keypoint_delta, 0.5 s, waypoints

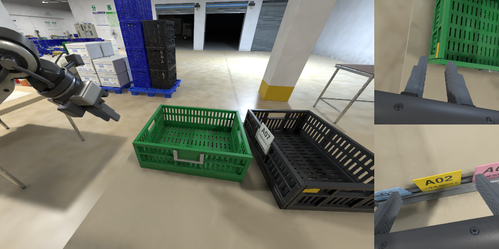R 803 332 105, 14 70 70, 98 0 -19, 104. L -227 206 328, 26 85 45, 96 -15 -25, 26. Base. Head 9 36. Camera 455, 0 58 81, 100 0 0

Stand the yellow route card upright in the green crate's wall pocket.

R501513507499500500499501500 L500500500 B500500500
